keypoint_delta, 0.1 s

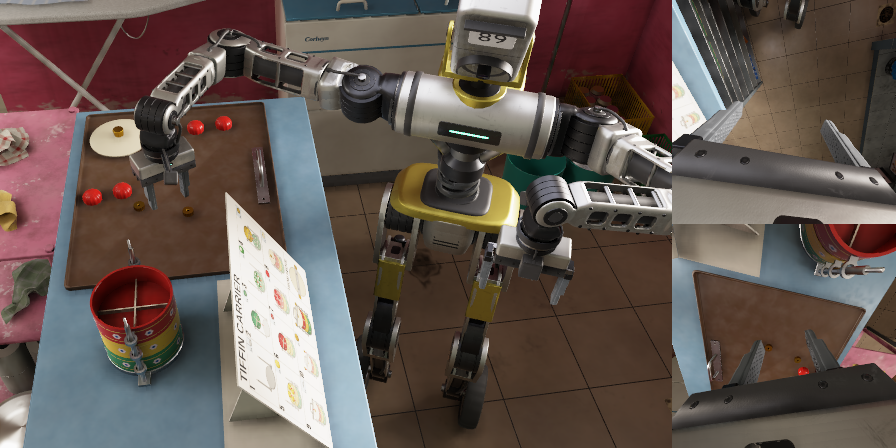R -306 974 989, -4 100 4, -82 -1 -57, 58. L 338 924 732, 0 100 0, 97 0 -26, 110. Base. Camera 1189, 2 73 69, 100 -3 0

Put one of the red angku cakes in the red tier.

R498511550506500498495500517 L500500500
